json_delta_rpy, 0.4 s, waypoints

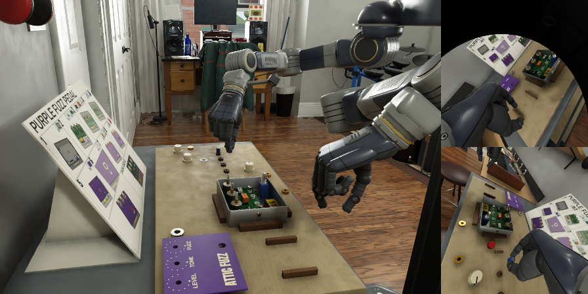R 495 -152 99, 1 2 -100, 52 85 2, 1, tips 16 35 124, 16 57 125, 7 45 63, -10 43 56, -22 41 51. L 396 225 131, 2 -1 -100, -91 41 -2, 12, tips 15 -28 125, 15 -66 126, 6 -44 74, -10 -40 66, -21 -39 60. Base. Camera 669 680 405, -17 -93 -34, -99 17 1

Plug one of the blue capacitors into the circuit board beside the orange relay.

{"right": {"position": {"x": -8.9, "y": 60.0, "z": 8.5}, "rotation": {"roll": -0.2, "pitch": 0.0, "yaw": -29.5}, "grip": 0.00, "thumb": {"thumb_x": 1.4, "thumb_y": 10.7, "thumb_z": -2.9}, "index": {"index_x": 1.5, "index_y": -11.1, "index_z": -4.1}, "middle": {"middle_x": 0.0, "middle_y": 0.0, "middle_z": -0.1}, "ring": {"ring_x": -0.1, "ring_y": 0.3, "ring_z": -0.1}, "little": {"little_x": 0.4, "little_y": 0.0, "little_z": -0.1}}, "left": {"position": {"x": 0.1, "y": 0.3, "z": -0.1}, "thumb": {"thumb_x": -0.1, "thumb_y": 0.2, "thumb_z": 0.0}, "index": {"index_x": -0.3, "index_y": 0.0, "index_z": 0.1}, "middle": {"middle_x": -0.1, "middle_y": -0.1, "middle_z": -0.3}, "ring": {"ring_x": -0.1, "ring_y": 0.0, "ring_z": -0.2}, "little": {"little_x": 0.8, "little_y": -0.1, "little_z": -0.1}}, "base": {"forward": -0.1, "left": 0.0, "turn_left": 0.0}}
